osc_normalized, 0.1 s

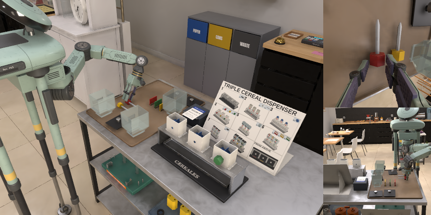R 612 -42 38, -50 0 -87, -87 -1 50, 37. Base. Camera -237 -1216 892, 59 60 -54, 72 -70 0

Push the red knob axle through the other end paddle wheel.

[0.000, 0.000, 0.000, 0.000, 0.000, 0.000, 0.65, 0.000, 0.000, 0.000]
